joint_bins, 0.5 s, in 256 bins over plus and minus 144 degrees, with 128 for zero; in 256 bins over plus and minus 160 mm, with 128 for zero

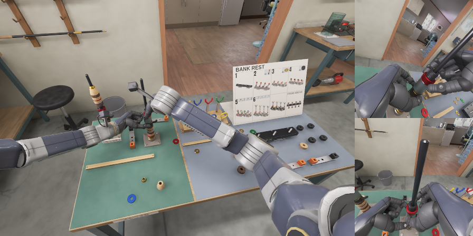R joints 15 59 -62 86 22 -77 86, 615 3 184, 19 46 -87, 92 -39 0, 20, tips 15 22 124, 15 71 126, 6 43 73, -10 40 66, -21 39 59. L joints 28 83 -129 64 51 28 117, 618 10 128, -9 -92 -38, -100 10 0, 14, tips 15 -26 125, 15 -65 126, 6 -45 63, -10 -43 56, -22 -42 50. Torso joints 584. Base. Head -12 45. Camera 114 -17 646, 69 -15 -71, -21 -98 0

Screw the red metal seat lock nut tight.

130 133 133 109 170 137 68 53 128 128 128 128 128 128 128 128 128 128 128 128 128 128 128 128 128 128 128 128 128 128 0 128 128 128 128 128 128 128 128 128 128 128 128 128 128 128 128 128 128 128 128 128
